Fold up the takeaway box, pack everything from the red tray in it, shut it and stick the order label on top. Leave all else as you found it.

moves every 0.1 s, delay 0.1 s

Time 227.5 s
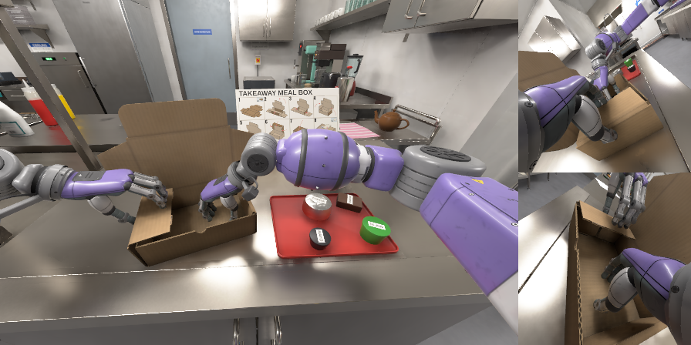C534 R474590328500600500402500520046t514516624i521577625m504577625r487578621e570543307 L436572318539591515415542469063t515493624i521416626m504416625r488415622e383555237 E486534

R501505500500500500500t501501501i499502501 Lt500501500
Lt500498500
Lt500496501
Ri500502500 L499500500501501497500t500495501
Rt502501500 L498499499502501493500t501499501m500501501r500501500
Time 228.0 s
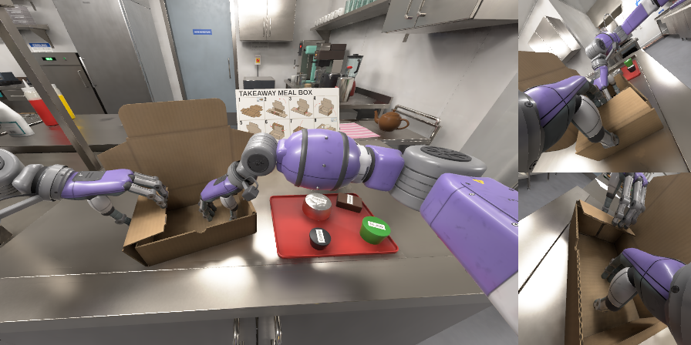C534 R474590328500600500402500520046t514516625i521577626m504577625r487578621e570543307 L436573318539591515415542469068t515498624i521415626m504415625r488415622e383555237 E486534

L498499499502501493500t501496500i500501500m500501500r500506500
L498501500
Rt502502500 Lt500496500
L499501500t500496500i500501500m500501500r500502500
L500501500i500502500
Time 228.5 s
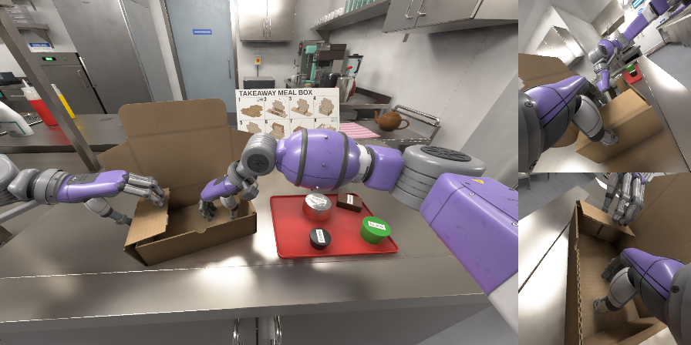C534 R474590328500600500402500520046t514516625i521577626m504577625r487578621e570543307 L436572318546587516418549471064t515495624i521416626m504416625r488420622e384557236 E486534

Lr500501500
Lt500496500i500502500m500501500r500502500
Rt502502499 Lm500502500
Rt502503499 Lt500496500r500502500
Ri500501500 Lt500496500i500502500m500502500r500502500
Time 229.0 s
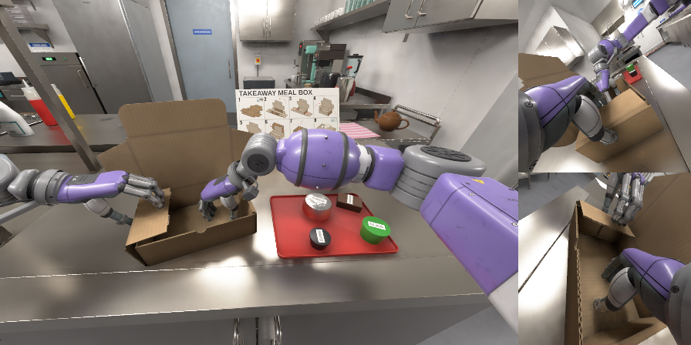C534 R474590328500600500402500520046t515516624i521577626m504577625r487578621e570543307 L436572318546587516418549471060t515493624i521419626m504418625r488422622e384557235 E486534

hold
L502500501499500502500t500496500r500502500
L505501502498500505500t500496500i500498500m500499500r500498500
L506501503497500509500t500495500i500498500r500494500
Rt501502501 L505502503496500512500
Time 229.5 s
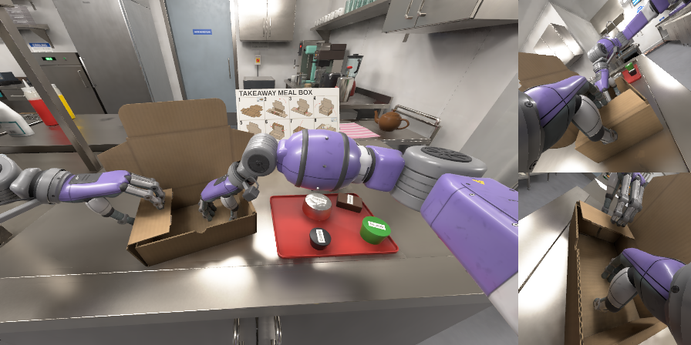C534 R474590328499600500402499520045t515517624i521577625m504577625r487578621e570543307 L437573318543589515416546470056t515491624i521420626m504420625r488424622e384557236 E486534

L503503502495500513500t500495500e500487510
Rt501501501 L502504501495500513500
L502504501496500513500t500496500
Ri501500500 L502504501496500513500
L501505501496500512500t501497500
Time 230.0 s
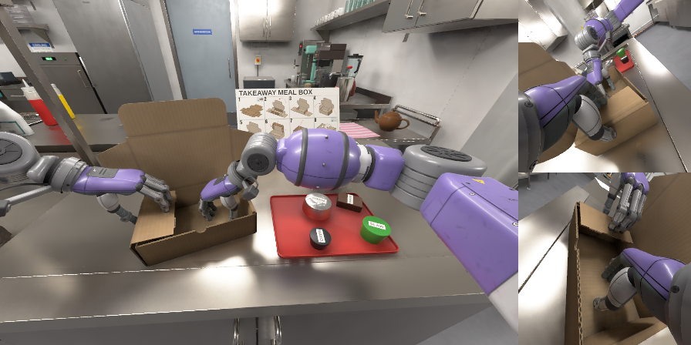C534 R474590328500600500402500520044t516518625i521577625m504577625r487578621e570542307 L437574318525596508409526468054t515488624i521418626m504419625r488419622e384551242 E486534

L500506501496500511500
L499507501496500512500
Rt500500499 L499507500496500512500t500499500
Rt499500500 L499505500497500508500t500500501
Rt499500500i499500500 Lt500501500
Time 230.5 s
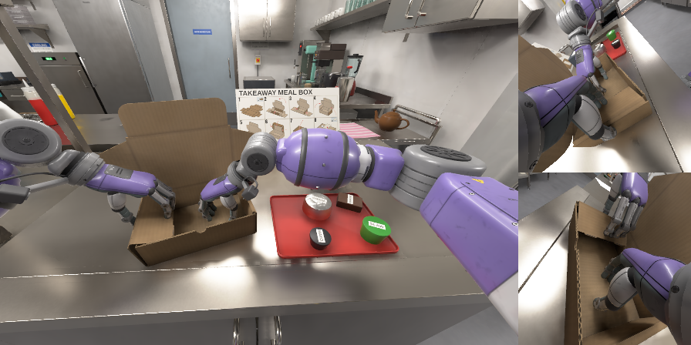C534 R474590328500600500402500520045t516517624i522577625m504577625r487578621e570542307 L437577318501600501406502467052t515486624i521418626m504419625r488418622e386548247 E486534

Lt500502500
hold
hold
Rt500499500i500499500 L500504500
L500507500500499500500
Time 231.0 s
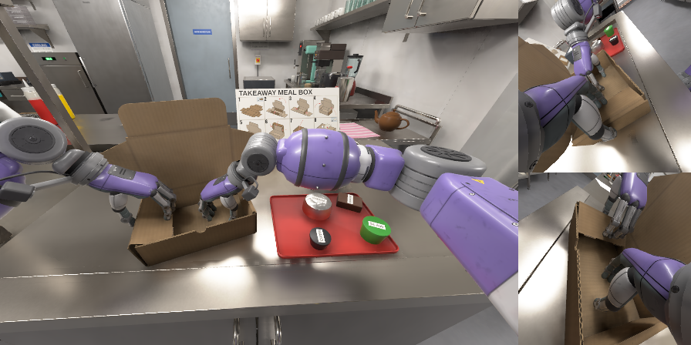C534 R474590328500600500402500520045t515517624i521577625m504577625r487578621e570543307 L437578318499600500406499467054t515487625i521418626m504418625r488418622e387548248 E486534

L498510499m500501501
L496512499500500499500
L496509499500500499500
Rt500500501
Lm501501500
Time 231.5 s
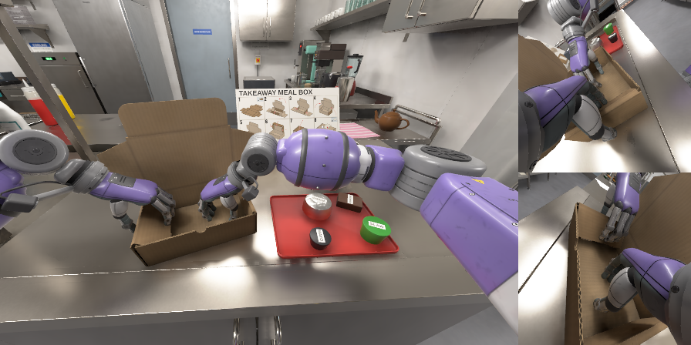C534 R474590328500600500402500520045t515517624i521577625m504577625r487578621e570543307 L436582317500600500406500466054t515487625i521418626m504419626r488418622e386550246 E486534

Li500501500
Lt500499500r500501500
Rt500499500 L499502500t500497500r500505500
L499503500t500493499i500504499m499503499r500506500
Ri500501500 L498505500t500493499
Rt500498500 L498505500t500494499i500505499m500504499r500503500
L497505500t500496500i500504500m500504500r500502499
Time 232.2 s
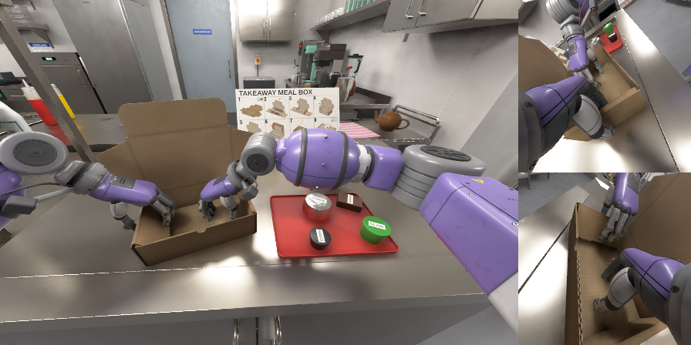C534 R474590328500600500402500520044t515517624i521576625m504577625r487578621e570542307 L435582317500600500406500466047t515482624i521420625m504420625r488423622e386550245 E486534

L497504500t500496500i500504500m500504500
L498503500t500497500i500504500r500501500
L498502500t500497500i500504500m500504500
L499502501t500497500i500504500
L499502501t500497500i500504500m500504500r500501500
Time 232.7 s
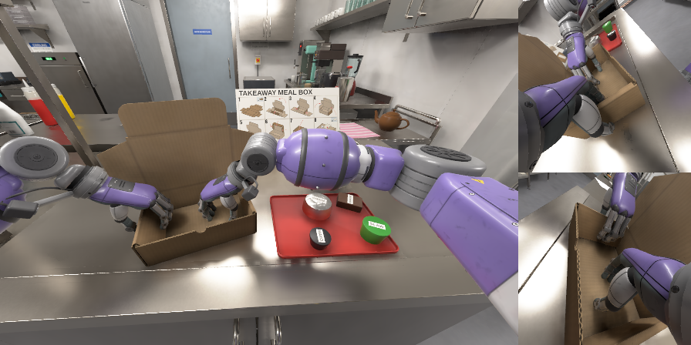C534 R474590328500600500402500520044t515517624i521576625m504577625r487578621e570542307 L434584317500600500406500466036t516476624i521425625m504425625r488425622e386550245 E486534

Rt499498501 L499502501t500497500i500504500
L499502501t500496499i500504499m500504499r500501500
Ri500502501 L499502502t500495499i500505499m500504499r500501500
Ri500500501 L499502502m500504499r500501500
Ri500499500 Lt500496499i500504500r500502500
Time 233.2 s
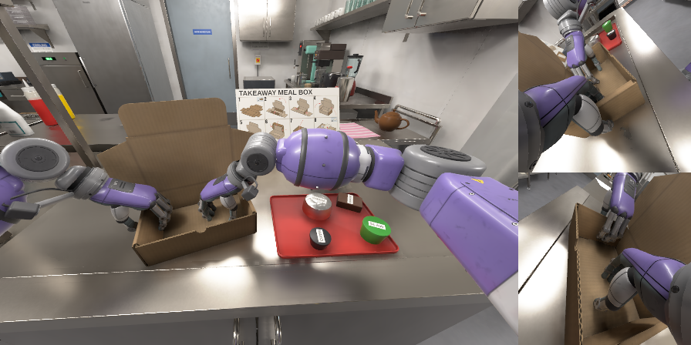C534 R474590328500600500402500520045t515517625i521578625m504577625r487578621e570542308 L434585317500600500406500466026t516470623i521430625m504429625r488427622e386551245 E486534

L499502501m500502500
L499502501
R501505500t500498500 L499502501r500501500
R501491499 Lr500501500
R500471497t500500499i500499500m500499500r500499500e501483501 L499501501t500499500i500502500m500501500r500502500
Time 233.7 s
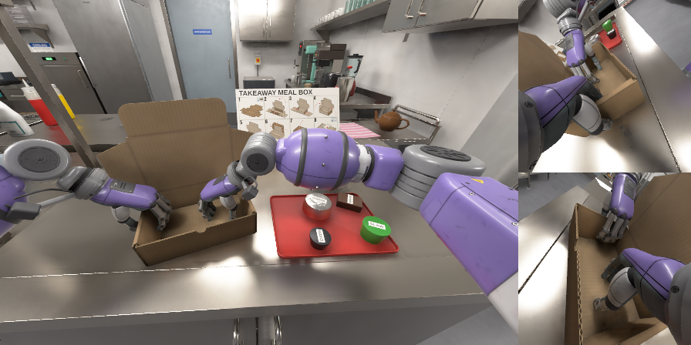C534 R474590328500600500402500520045t515517625i521576626m504577625r487578621e570542308 L434586318500600500406500466020t516467622i521432625m504432625r488429622e386551245 E486534

R495458492502496501500t500505499i500495500m500495500r500495500
R490461486503490501500i500495500 Lt500496499i500504499m500503499
R487468481504485501500t500504500r500496500 Li500505499r500502500
R486474480504483501500t500503500i500498500m500499500
R480480477504482501500t500499500 Lt500496499m500502500
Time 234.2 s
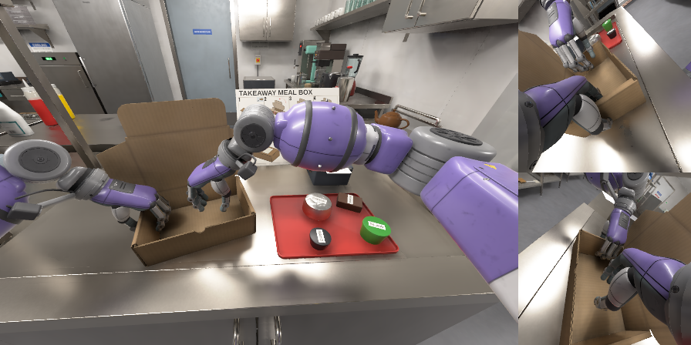C534 R471574323499600503400499509036t515521624i521572625m504572625r487573621e568535308 L433586318500600500406500466017t516466622i521435624m504434624r488431622e386551245 E486534

R474489474504482500500t500500501 Lr500502500
R470495472503482500500t500505500i500497500m500498500e469495505 Lt500496499m500502500
R468497471502482499500t500501500i500501500m500500501
R465502476501485499500m500500501 Lt500496500m500502500r500502500
R460508481500488499500i500502500m500501500 Li500503500
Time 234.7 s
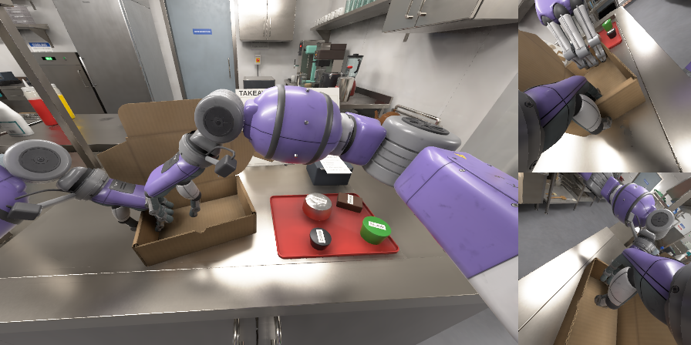C534 R457568310497600509403499477031t515524624i521569625m504571625r487572621e555532311 L433586318500600500406500466014t516465622i521436624m504436624r488434622e386551245 E486534

R469509489499493499500 Lm500502500
R484505495 Lt500495499i500504500m500503500r500501500
Li500504499m500503499r500501500
Lt500495499i500504499m500504499r500501500
Lt501494498i499504499r500501500
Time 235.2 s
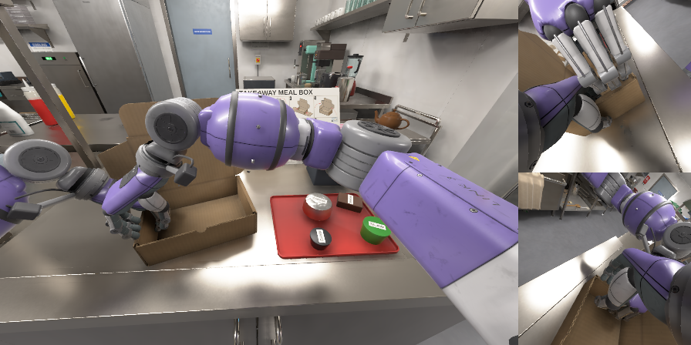C534 R445570305497600508406500465035t515522624i521571625m504572625r487572621e541534311 L433586318500600500406500466011t516463623i521438625m504437625r488436622e386551245 E486534

Lr500501500
Li500504499r500501500
R500499500 Lr500501500
Lr500501500
hold
hold
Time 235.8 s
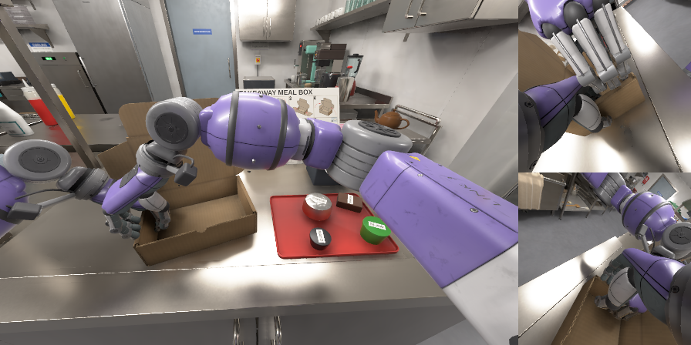C534 R445570305497600508406500466035t515522624i521571626m504572625r487572621e541534311 L433586318500600500406500466010t516463622i521438625m504438625r488438622e386551245 E486534

Lt500492498i499506499m500504499r500502499
Lt501487495i499509497m500506498
Lt501486495
Lt502486495i500508497m501506498
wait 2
Li499508498
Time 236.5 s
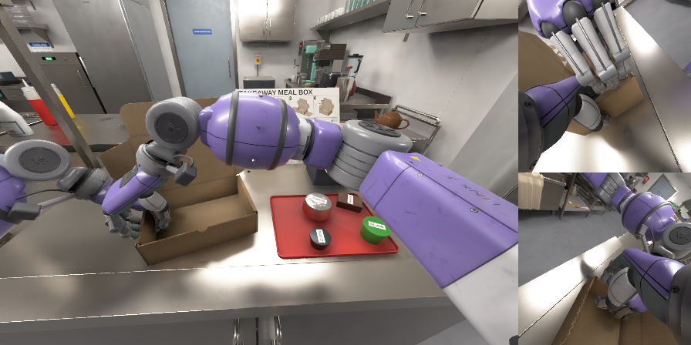C534 R445570305497600508406500466035t515522624i521571625m504572625r487572621e541534311 L433586318500600500406500466005t516460622i521440625m505440625r488439621e386551245 E486534

Lm500506498
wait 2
R500503500 Lt501487495i500509497
R500505500
R501506500
R501505501
R501505501
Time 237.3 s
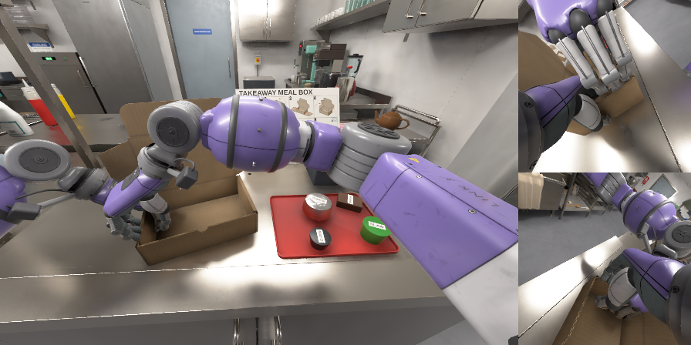C534 R445571305497600508406500466035t515522624i521572625m504572625r487572621e541534311 L433586318500600500406500466005t516460622i521440625m504440625r488439621e386551245 E486534

R501507501
R501508501
R501510501
hold
hold
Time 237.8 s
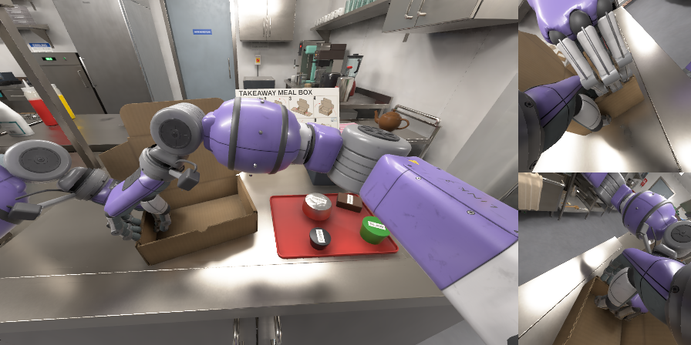C534 R445571305495600507406498466034t515522624i521570625m504572625r487572621e542535311 L433586318500600500406500466005t516460622i521440625m504440625r488439621e386551245 E486534

R502509501501500498500 Lt501489496i500508497
Lt501493498i500506498m500505498
Ri501502501 Lt501496499i500504499m500504498
Lt501497499i500503499r500499500
Lt500498500i500502500m500503499
Lt500499500
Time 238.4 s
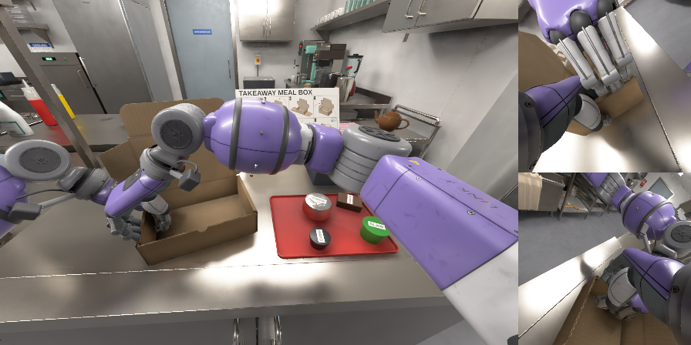C534 R445571305495600508406498466034t515522624i521571625m504572625r487572621e542536311 L433586318500600500406500466006t516461623i521440625m504440625r488439621e386551245 E486534

Li500501500r500499501
Ri500502502 Lm500502499
Lt500499500
Lr500501500
R501510501 Lm500503499
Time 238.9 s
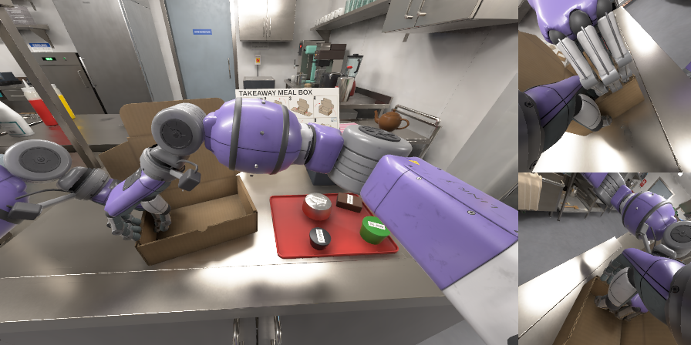C534 R445571305495600508406498466034t515522624i521571625m504572625r487572621e542535311 L433586318500600500406500466007t516462623i521440626m504440625r488437622e386551245 E486534

hold
Ri501503500
Lt500499500i500501500m500501500
Lt500501500i500499500m500499500
Ri500503501 Lr500499500
Lt500502500i500498500m500498500r500497500
Lt500503500i500498500m500498500r500496500
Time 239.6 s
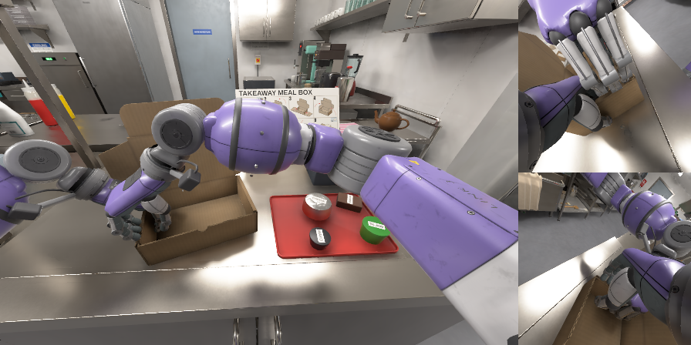C534 R445571305495600507406498466034t515522624i521571625m504572625r487572621e542536311 L433586318500600500406500466010t515463624i521438626m504439625r488438622e386551245 E486534

Lt500504500i500497500m500497500r500496500
Ri501504501 Lt500510501i500492500m500492500r500492500
Lt500512501i500491500m500491500r500492500
Lr500495500
Lt500506500
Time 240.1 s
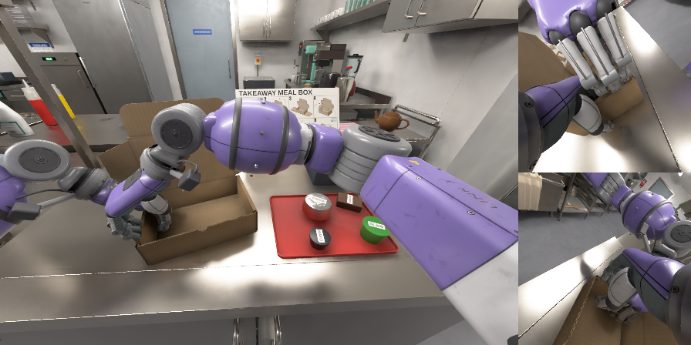C534 R445571305495600508406498466035t515522624i521571625m504572625r487572621e542536311 L433586318500600500406500466030t515475625i521429626m504430625r488428622e386551245 E486534

Ri500504501
hold
hold
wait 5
L499490502
Ri501504502 L497474505
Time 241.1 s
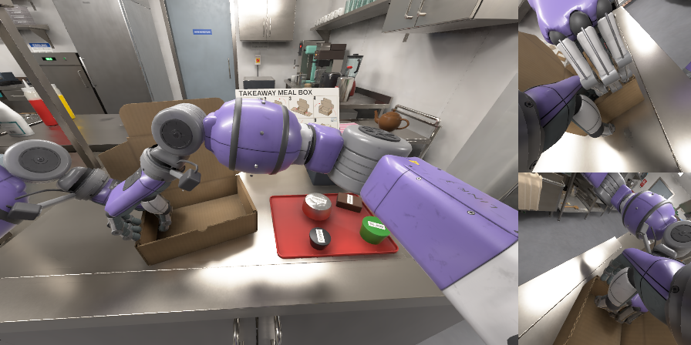C534 R445571305495600507406498466035t515522624i521571625m504572625r487572621e542536311 L433586318500600500406500466036t515478624i521428626m504428626r488427622e386551245 E486534

L495461506e501482509
L493457505i500501500e501480509
L484463497504498499500t500505500i500495500m500495500r500495500e493484492
Ri500505501 L471473485510496497500t500506500i500493500m500493500r500493500e483492467
L459478477515495497500t500504500i500496500m500496500r500496500e477494447
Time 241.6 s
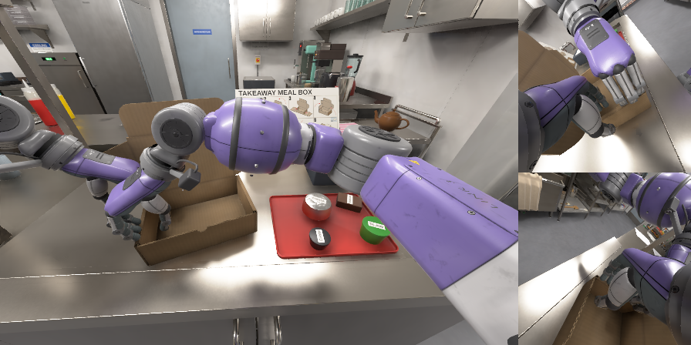C534 R445571305495600507406497466035t515522624i521571626m504572625r487572621e542535311 L429568318501600504407502464041t515481624i521425626m504425626r488425622e385544247 E486534

Ri500504500 L456480475517495497500t500507500i500493500m500493500r500493500e480494443
L456480476516496498500t500512500i500489500m500489500r500489500e485492445
L457480478514497499500t500514500i500487500m500487500r500487500e490489449
L467485483510498500500
L483493492505499501500
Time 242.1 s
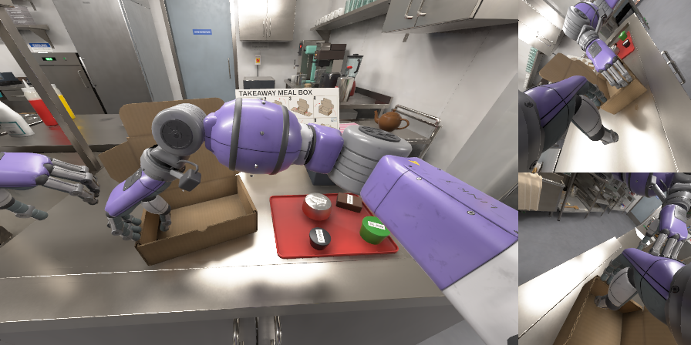C534 R445571305495600507406498466035t515522624i521571625m504572625r487572621e542536311 L409558308503596529409515460067t515494625i521412626m504412626r488411622e376540220 E486534

L497500500t500501500
L500501502
hold
hold
R501508501e499497500
R501506501
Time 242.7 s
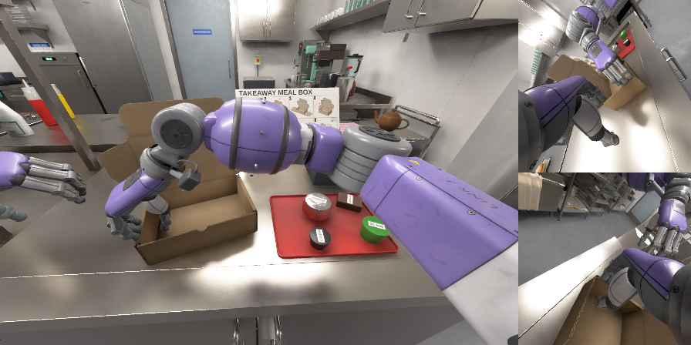C534 R445571305495600508406498466035t515522624i521571625m504572625r487572621e542535311 L405556306502594533410516460075t515498624i521408626m504408626r488408622e376539215 E486534

R500505500
R499503500
R500502500
R500500500
R500499500
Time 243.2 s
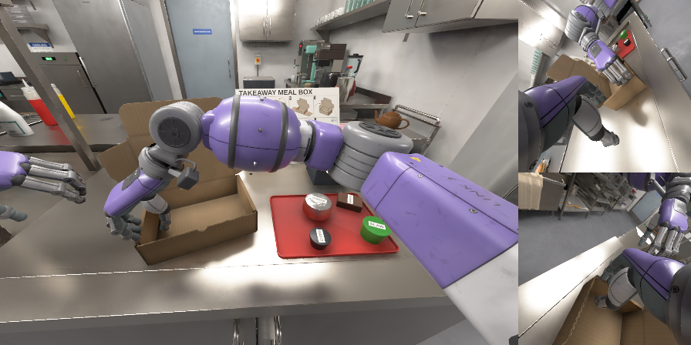C534 R445571305496600508406499466035t515522624i521572626m504572625r487572621e542534311 L405556306502594533410516460075t515498624i521408626m504408626r488408622e376538215 E486534

R499498500t500499500r500501500
R510492504500502500500t500494500i500504499m500506500r500506500
R526484510499504500500t500488500i500509499m500512500r500512500
R541484516498507500500t500484500i500513500m500516500r500516500
R549491520498510499500t500482500i500516500m500517500r500517500e549495497
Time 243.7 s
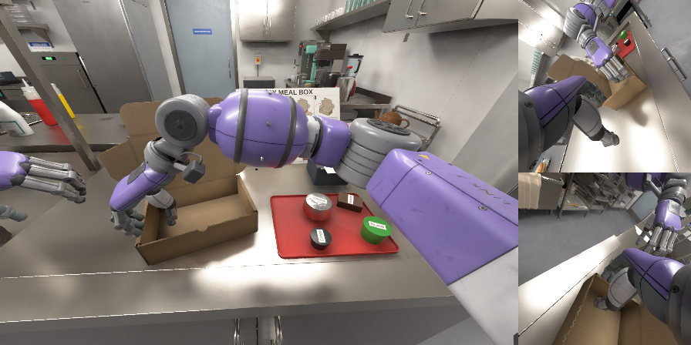C534 R448569306497600508405500467043t515519624i521577626m504575625r487576622e546533311 L405556306502594533410516460075t515498624i521408626m504408626r488408622e376538215 E486534

R551497520497512499500t500482500i500516500m500517500r500517500
R552498521497513499500t500484499i500512500m500515500r501512500
R552499521497513499500i500507500r500509500
R551499520497512499500i500504499
R551498520497512499500e543499483
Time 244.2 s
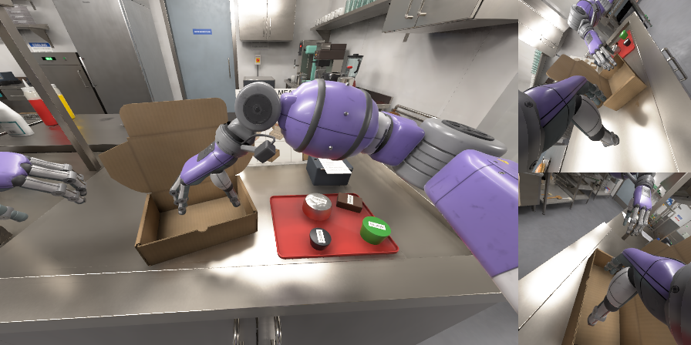C534 R476565316499600504401499488096t515490624i521602626m504603626r488602622e571533307 L405556306502594533410516460075t515498624i521408626m504408626r488408622e376539215 E486534

R552499521497512499500e543499480
R552500519498511499500e540499478
R552502517499510499500
R553504515499510499500
R554505515500510500500
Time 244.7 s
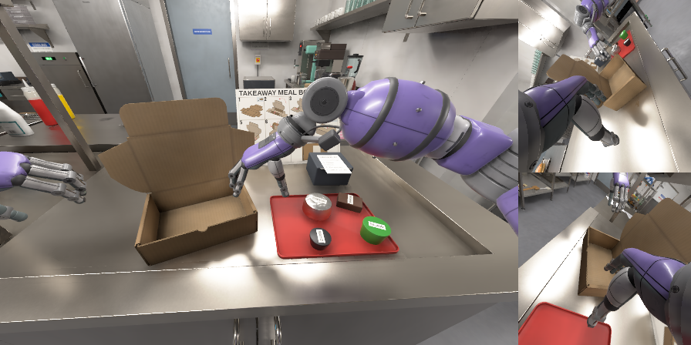C534 R503565326500600500400500509096t515489623i521601626m504604626r487604622e593533297 L405556306502594533410516460075t515498624i521408626m504408626r488408622e376539215 E486534

R554505515500510500500
R553505515500509500500
R553505515500509499500
R553505514500510499500
R541504511500508499500
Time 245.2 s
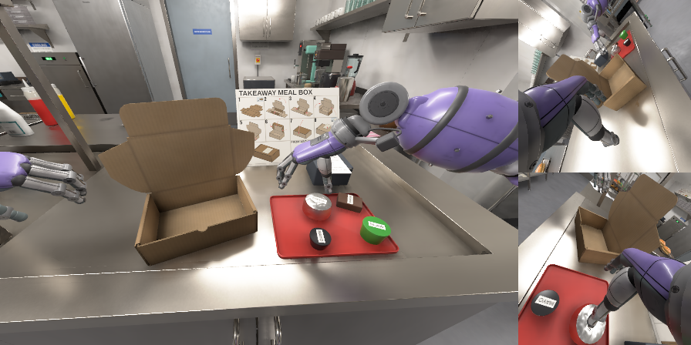C534 R530567333499600500403499525096t515489623i521601626m504604626r487604622e608535282 L405556306502594533410516460075t515498624i521408626m504408626r488408622e376539215 E486534

R519502505
hold
R499500500
hold
R500512500e501498499
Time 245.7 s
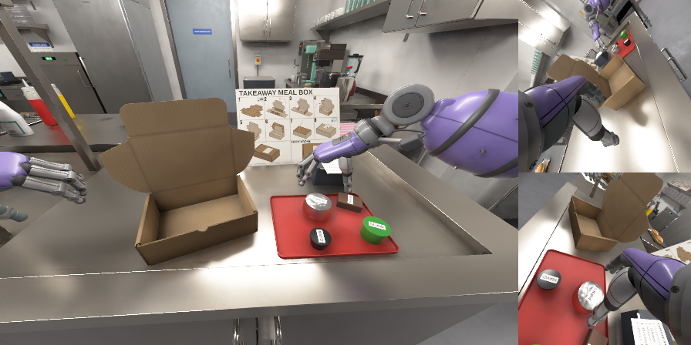C534 R541568336500600500405500532096t515489623i521601626m504604626r487604622e612535277 L405556306502594533410516460075t515498624i521408626m504408626r488408622e376539215 E486534

R498532500500501500500
R498543500
R499542499
R500528499
R500512500
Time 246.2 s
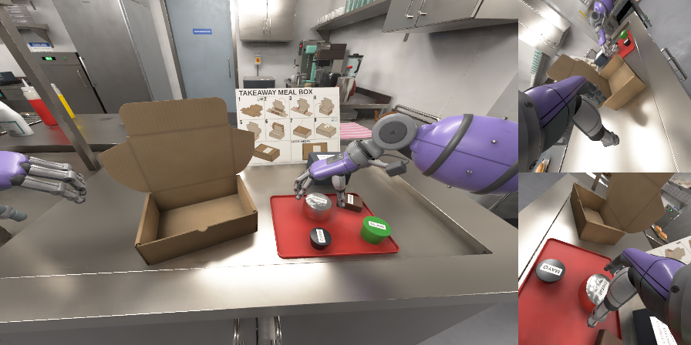C534 R540581336500600500406500533096t515489623i521601626m504604626r487604622e613537276 L405556306502594533410516460075t515498624i521408626m504408626r488408622e376538215 E486534

R500502500
Rt500503501
Rt500507501i500498500m500496500r500496500
Ri500498500
Rt500505500i500500499m500496500r500496500
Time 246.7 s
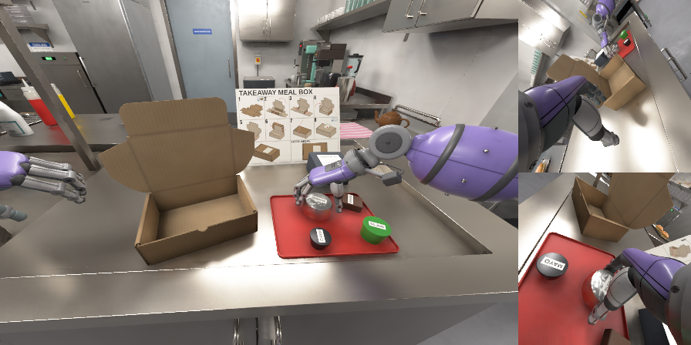C534 R540586336500600500406500533090t515494625i521598627m504602626r487602622e613538275 L405556306502594533410516460075t515498624i521408626m504408626r488408622e376538215 E486534

Rt500504500m500496500r500496500
Rt500504500i500508498m500496500r500496500
Rt500504500m500496500r500496500
Rt500504500m500496500r500496500
Rt500504500m500496500r500496500
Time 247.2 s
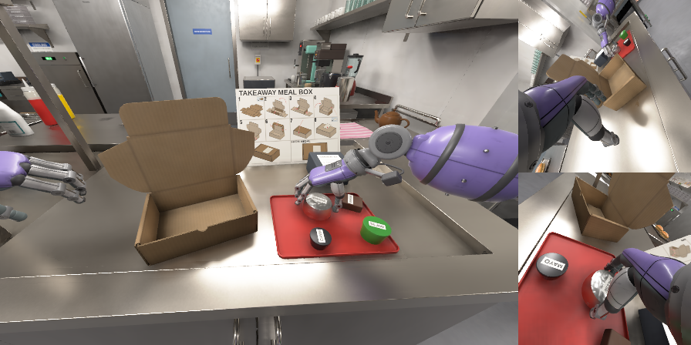C534 R540586336500600500406500533083t515500625i521601626m504596626r487596622e613538275 L405556306502594533410516460075t515498625i521408626m504408626r488408622e376538215 E486534

Rt500499500m500495500r500496500
Rm500495500r500496500
Rm500500499r500496500
Rt500506501i500498501m500500499r500502500
Rt501513501i500494502m500499500
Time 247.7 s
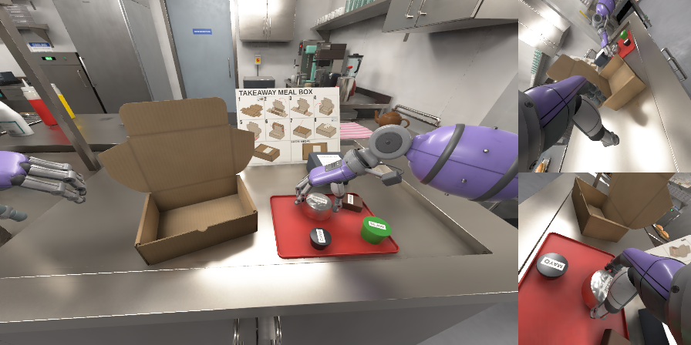C534 R540586336500600500406500533082t515501625i521603625m504591625r487590622e613538275 L405556306502594533410516460075t515498625i521408626m504408626r488408622e376538215 E486534

Rt501516500i500492502m500497500
R500492500m500495500
R500479500m500492500
R500468500t499510500i500497501m501490500r500499500
R500465500i500496501r500498500
